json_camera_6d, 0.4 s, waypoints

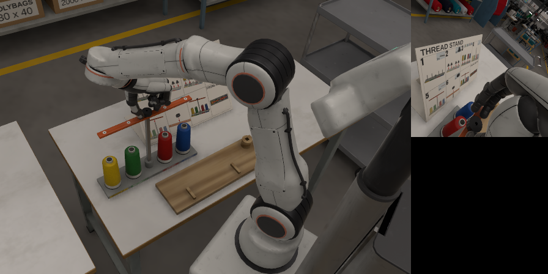R -181 -88 1180, -5 65 76, 65 -55 52, 36, tips 21 38 176, 34 95 179, 9 95 178, -14 57 94, -30 55 84. Base. Camera 1890, 8 -67 -74
{"arm": {"position": [-0.181, -0.088, 1.180], "rotation": [-0.755, -0.521, 0.398, 0.654, -0.553, 0.517], "gripper": 0.036, "thumb": [0.021, 0.038, 0.176], "index": [0.034, 0.095, 0.179], "middle": [0.009, 0.095, 0.178], "ring": [-0.014, 0.057, 0.094], "little": [-0.030, 0.055, 0.084]}, "base": [0.000, 0.000, 0.000]}

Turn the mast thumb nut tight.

{"arm": {"position": [-0.181, -0.086, 1.177], "rotation": [-0.994, -0.110, -0.022, 0.071, -0.765, 0.640], "gripper": 0.036, "thumb": [0.021, 0.038, 0.176], "index": [0.034, 0.095, 0.179], "middle": [0.009, 0.095, 0.178], "ring": [-0.014, 0.057, 0.094], "little": [-0.029, 0.055, 0.084]}, "base": [0.000, -0.001, 0.000]}
